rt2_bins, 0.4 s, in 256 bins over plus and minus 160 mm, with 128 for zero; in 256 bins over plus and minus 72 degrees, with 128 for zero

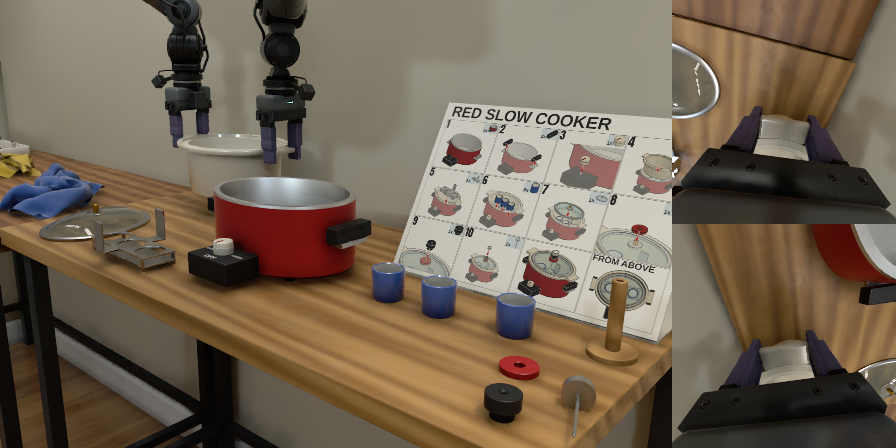R 504 56 142, 1 0 -100, -100 -9 -1, 60. L 477 354 143, 0 0 -100, 100 9 0, 60. Base. Camera -361 -991 369, 67 69 -26, 72 -70 0

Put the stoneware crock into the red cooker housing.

0 113 96 184 128 128 127 130 115 96 184 128 128 127 131 128 128 128
